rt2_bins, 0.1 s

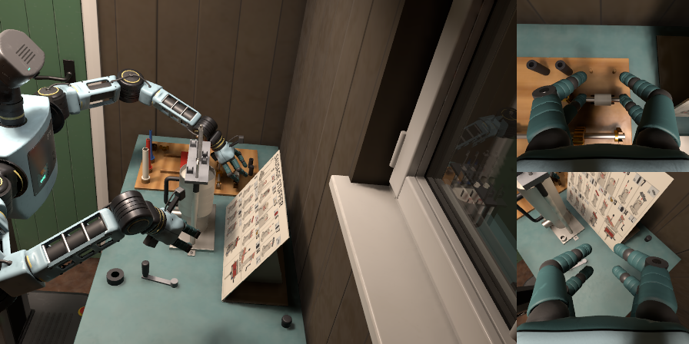R 534 -291 1080, 46 54 -71, 76 -64 0, 28, tips 19 -22 131, 19 22 131, -19 22 131, -19 -23 131. L 697 310 854, 64 0 -77, 0 -100 0, 43, tips 19 30 131, 19 -29 131, -19 -32 131, -19 32 131. Base. Camera 571 -1144 1870, 11 82 -57, 99 -4 13

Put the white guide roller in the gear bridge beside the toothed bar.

0 128 128 128 128 128 128 190 128 128 128 128 128 128 128 128 128 128 128 128 128 128 129 128 128 128 157 128 128 128 128 128 128 128 128 128 128 128 128 128 128 128
